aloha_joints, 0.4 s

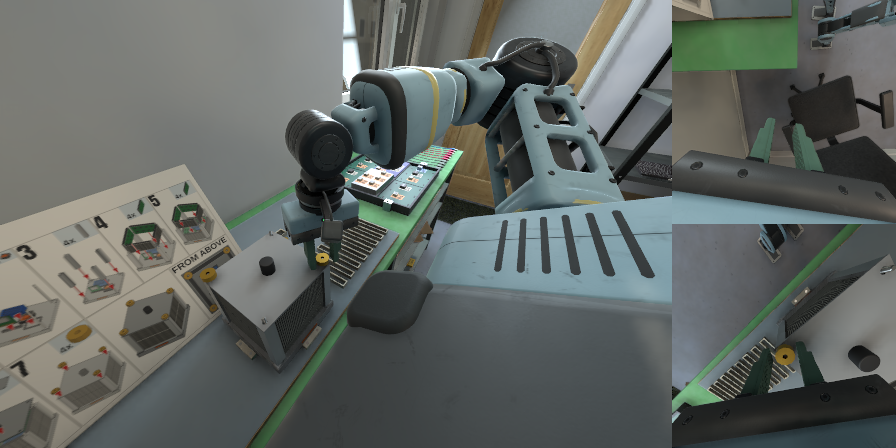R joints 0 118 41 135 112 -79 89, 360 -292 973, 0 0 -100, 49 87 0, 33. L joints 151 79 -85 122 116 -116 126, 346 381 1083, 0 0 -100, -97 25 0, 26. Torso joints 363. Base. Head -55 38. Camera 178 -71 1277, 45 -65 -62, -82 -57 0
[2.640, 1.371, -1.482, 2.136, 2.029, -2.019, 2.194, 0.23, -0.007, 2.053, 0.718, 2.350, 1.953, -1.371, 1.545, 0.30, 0.363, 0.000, 0.000, 0.000, -0.966, 0.666]

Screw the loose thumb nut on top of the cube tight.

[2.641, 1.370, -1.481, 2.135, 2.030, -2.020, 2.195, 0.23, -0.067, 2.022, 0.793, 2.354, 1.931, -1.410, 0.583, 0.30, 0.363, 0.000, 0.000, 0.000, -0.965, 0.666]
